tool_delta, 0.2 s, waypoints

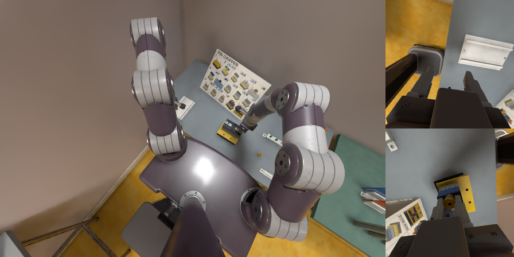R 293 773 312, 0 100 1, -67 0 -74, 24. L -131 767 426, 0 100 1, 57 -1 82, 66. Base. Camera 916, 0 92 38, 100 0 0

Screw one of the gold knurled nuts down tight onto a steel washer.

R501501501500500501511 L500500500500500500500 B500500500
